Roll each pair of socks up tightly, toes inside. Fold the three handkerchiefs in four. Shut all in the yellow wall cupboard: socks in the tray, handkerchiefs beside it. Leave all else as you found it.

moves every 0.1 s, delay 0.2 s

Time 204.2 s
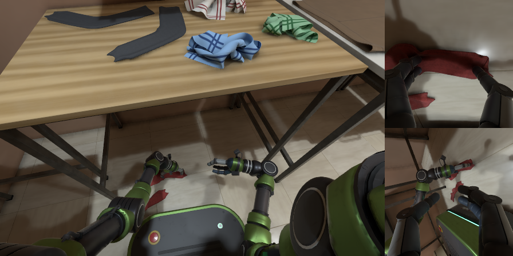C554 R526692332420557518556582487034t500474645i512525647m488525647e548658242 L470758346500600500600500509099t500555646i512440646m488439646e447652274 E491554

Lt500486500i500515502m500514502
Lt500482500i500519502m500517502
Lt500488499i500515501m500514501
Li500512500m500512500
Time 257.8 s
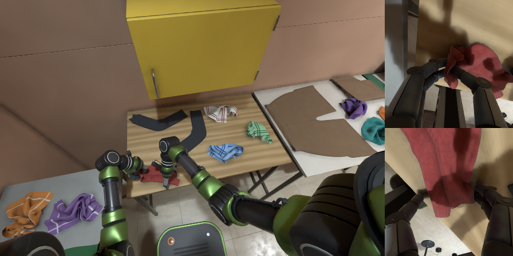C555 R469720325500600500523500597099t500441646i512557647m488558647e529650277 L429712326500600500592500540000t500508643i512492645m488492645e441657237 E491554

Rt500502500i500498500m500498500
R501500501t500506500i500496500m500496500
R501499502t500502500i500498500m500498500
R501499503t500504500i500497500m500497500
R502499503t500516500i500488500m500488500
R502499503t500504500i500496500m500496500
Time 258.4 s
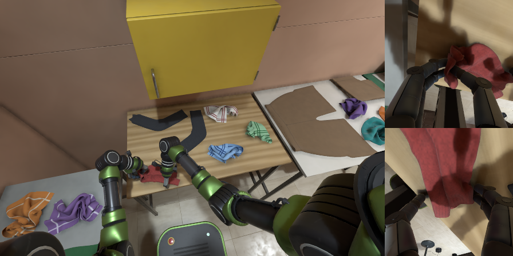C554 R470719327500600500523500597093t500445646i512555647m488555647e529649279 L430711327500600500591500541000t500508643i512492645m488492645e442656238 E491554

Rt500502500i500496500m500496500
R501499502t500503500i500497500m500497500
R501499503t500502500i500497500m500498500
R501499503t500505500i500496500m500496500
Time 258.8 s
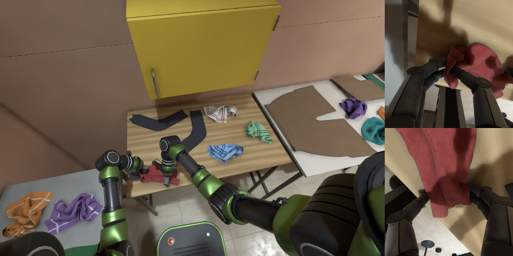C554 R470719328500600500523500597080t500452646i512549647m488549647e529649280 L430711327500600500591500541000t500508643i512492645m488492645e442656238 E491554

R502499503t500516498i500488499m500487499
R502499503t500504500i500496500m500496500
Rt500503500i500497500m500498500
R501499502t500497500i500499500m500499500
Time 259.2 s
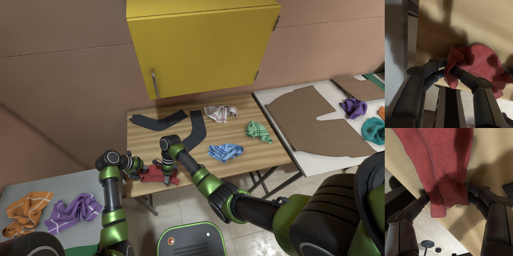C554 R470719329500600500523500597068t500458646i512543647m488543647e529649280 L430711327500600500591500541000t500508643i512492645m488492645e442656238 E491554

R501500502t500499500
R501499503t500502500i500496500m500496500
R501499503t500504500i500498500m500498500
R502499502t500511498i500493499m500493499
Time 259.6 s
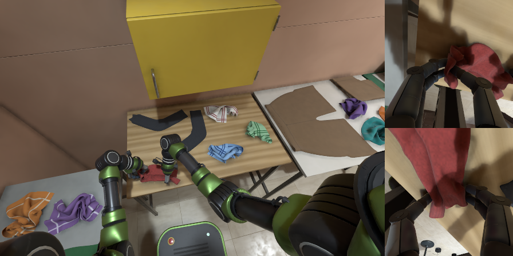C554 R470719330500600500523500597062t500461645i512539647m488539647e528649281 L430711327500600500591500541000t500508643i512492645m488492645e442656238 E491554

R502500502t500502500i500498500m500498500
R502500502t500511498i500490499m500490499
Rt500497501i500499500m500499500
hold
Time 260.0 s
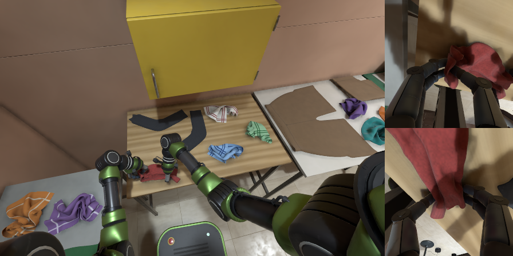C554 R471719331500600500523500597050t500468645i512534646m488534646e528648282 L430711327500600500591500541000t500508643i512492645m488492645e442656238 E491554

hold
Rt500498500
hold
hold
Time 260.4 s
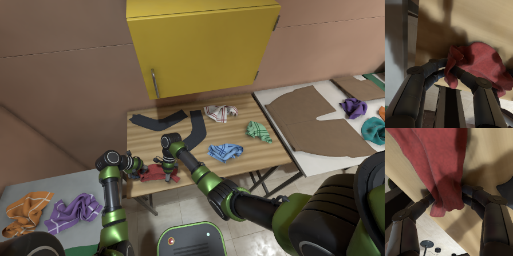C554 R471719331500600500523500597051t500465646i512533646m488533646e528648282 L430711327500600500591500541000t500508643i512492645m488492645e442656238 E491554

R504499501
R508499502
R512499504
R514499504
R515499504
R515499503
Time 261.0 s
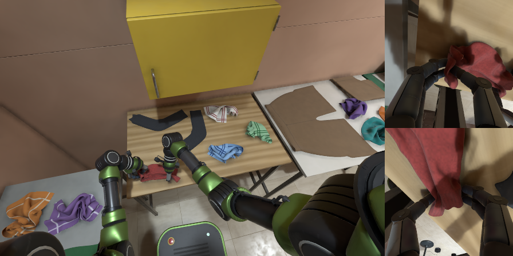C554 R473719332500600500523500597051t500466645i512533646m488533646e529648282 L430711327500600500591500541000t500508643i512492645m488492645e442656238 E491554

R515499503
R515499503
R514499503
R513498502t500501500
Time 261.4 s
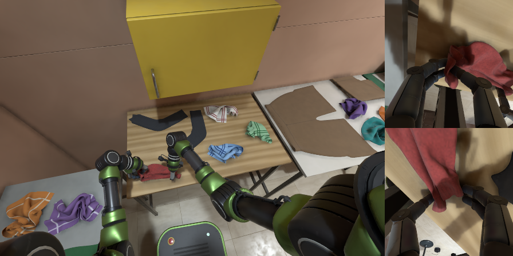C554 R477719334500600500523500597051t500466645i512533646m488533646e531649281 L430711327500600500591500541000t500508643i512492645m488492645e442656238 E491554

R514492501501505501500
R515484499503509501500
R517479498505514501500t500504500i500497500m500497500
R517478497505516502500t500500501i500500501m500500501
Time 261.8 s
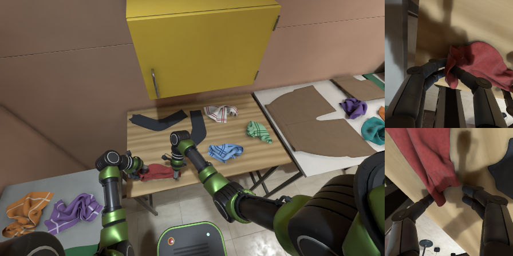C554 R482718335500600500523500597050t500466645i512533646m488533646e533650280 L430711327500600500591500541000t500508643i512492645m488492645e442656238 E491554

R517481497504517503500t500503500i500498500m500497500
R516485496501516505500t500499500i500500501m500500501
R516489496497516508500m500499500
R516492494494516510500t500499500
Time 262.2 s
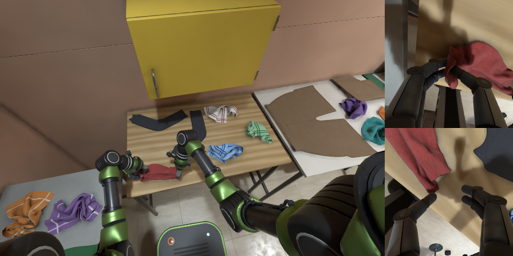C554 R487711334498600506539495592048t500468646i512532647m488532647e539653273 L430711327500600500591500541000t500508643i512492645m488492645e442656238 E491554

R517493493493517511500i500499500
R517494492492517511500
R517495490492517512500
R516495489491518512500t500501500
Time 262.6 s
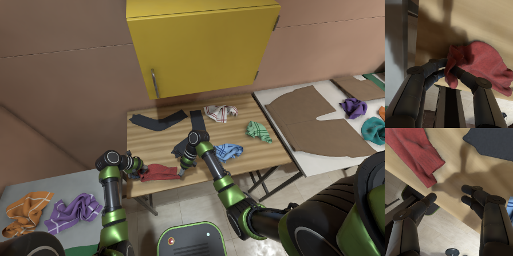C554 R492708333489599502556504583047t500467646i512532647m488531647e545655268 L430711327500600500591500541000t500508643i512492645m488492645e442656238 E491554

R515496489491518513500
R515496489491518513500
R514496490492518513500
R513497490492518513500
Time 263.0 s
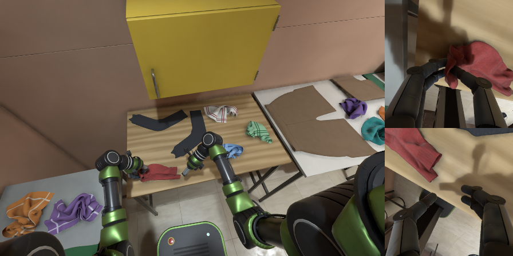C554 R497706330475597496570521569046t500468646i512531647m488531647e549656262 L430711327500600500591500541000t500508643i512492645m488492645e442656238 E491554

R511496491491517513500
R510496492491517513500
R509496493491516514500
R509496493492516514500
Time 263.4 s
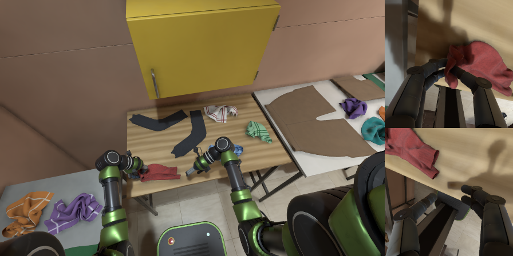C554 R501705326460591493578538551046t500468646i512531647m488531647e552656254 L430711327500600500591500541000t500508643i512492645m488492645e442656238 E491554

R508496493492515514500
R507496493492515513500
R507497494492514513500
R506497494493514513500
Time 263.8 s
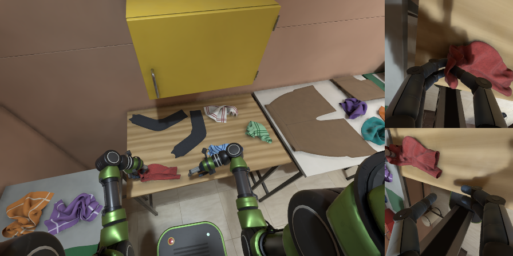C554 R503704325445583493578554531046t500468646i512531647m488531647e552656248 L430711327500600500591500541000t500508643i512492645m488492645e442656238 E491554

R505497495493514513500
R504497495493513512500
R504497495494512511500
R503497496495511510500
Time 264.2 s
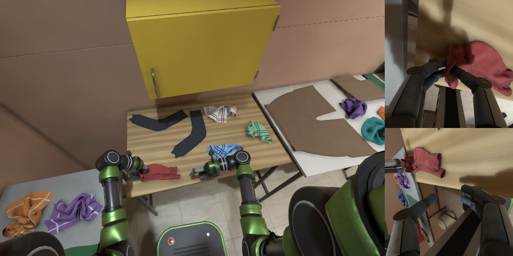C554 R505702323432573496572568514046t500468646i512531647m488531647e551656243 L430711327500600500591500541000t500508643i512492645m488492645e442656238 E491554

R502499497496508507500
R501499498
hold
hold
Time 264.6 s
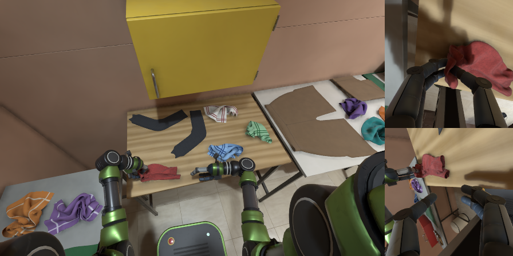C554 R506701322424565501565576500046t500468646i512531647m488531647e550655239 L430711327500600500591500541000t500508643i512492645m488492645e442656238 E491554

L501499500499501503500
L501499500498501506500
L501498500497502509500
L502498500496502510500i500509496
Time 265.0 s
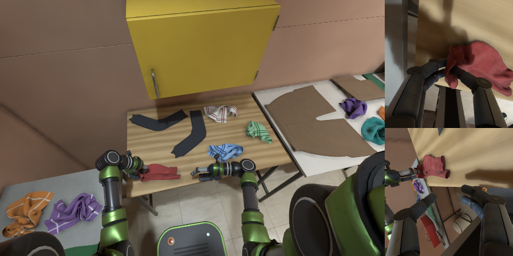C554 R506701322423564501564577499046t500468646i512531647m488531647e550655239 L430711327499600500591501541000t500508643i512492645m488492645e442656238 E491554

L502498500496502511500
L502498500495502512500
L502498500495502513500
L502498500495503513500
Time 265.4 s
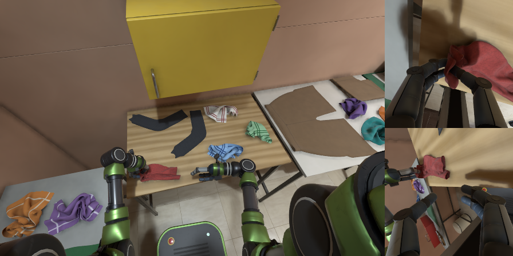C554 R506701322423564501564577499046t500468646i512531647m488531647e550655239 L430710327489599496591512539000t500508643i512492645m488492645e442656239 E491554

L503499500495503514500
L503499500495503514500
L503499500495503514500
L503499500495502514500
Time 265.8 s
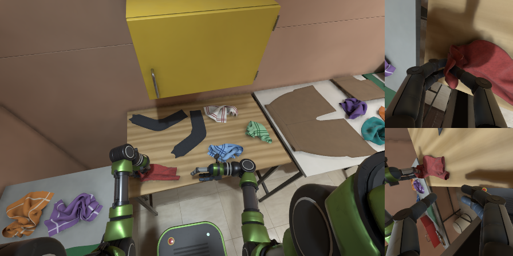C554 R506701322423564501564577499046t500468646i512531647m488531647e550655239 L430710327474596490590528535000t500508643i512492645m488492645e442656241 E491554

L503499500495502514500
L503500500495502515500
L503500500495503515500
L504501500495503515500
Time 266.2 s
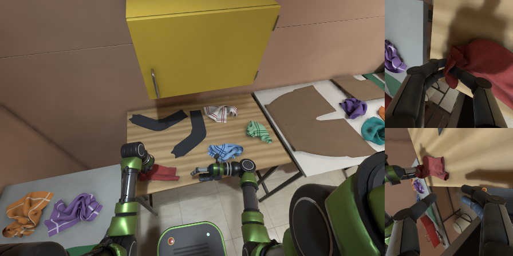C554 R506701322423564501564577499046t500468646i512531647m488531647e550655239 L431710327458590486585544530000t500508643i512491645m488491646e442656244 E491554

L503501500495503515500
L504501500496502514500
L504501501496502514500
L504501500496502514500
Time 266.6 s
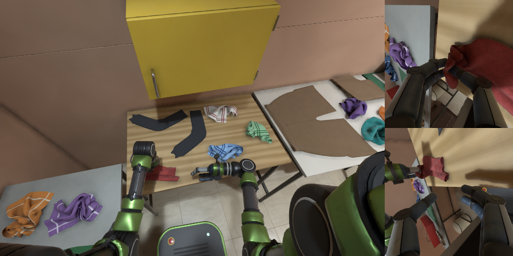C554 R506701322423564501564577499046t500468646i512531647m488531647e550655239 L431710327443580482576560524000t500507643i512491645m488491646e444655247 E491554

L504501500496502514500
L504502500496502513500
L505503500497502512500
L507504501497503511500
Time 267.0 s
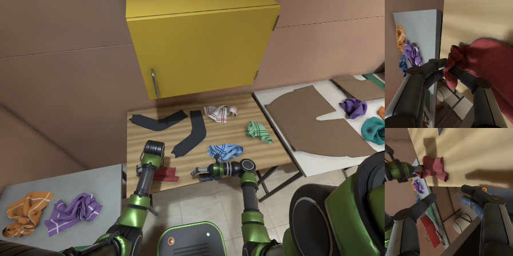C554 R506701322423564501564577499046t500468646i512531647m488531647e550655239 L432710328430569480566572519000t500507643i512491645m488491646e445655250 E491554

L511508502498504511500
L515512502498504509500
L513511501498503506500
hold
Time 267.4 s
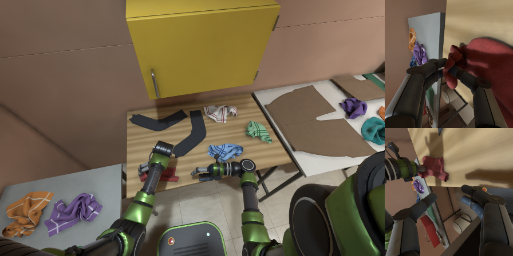C554 R506701322423564501564577499046t500468646i512531647m488531647e550655239 L434711328421558480556581515000t500507642i512491645m488491646e447654254 E491554

L502502500500501501500
hold
hold
hold
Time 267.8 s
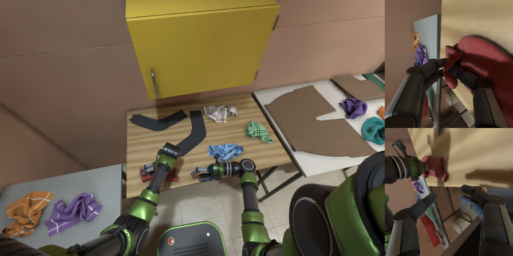C554 R506701322423564501564577499046t500468646i512531647m488531647e550655239 L437714329418553481552585512000t500507642i512491645m488491646e449654256 E491554

hold
L501500499501500497500
L502500500501500494500
L503500500502500492500
L503500500502500492500
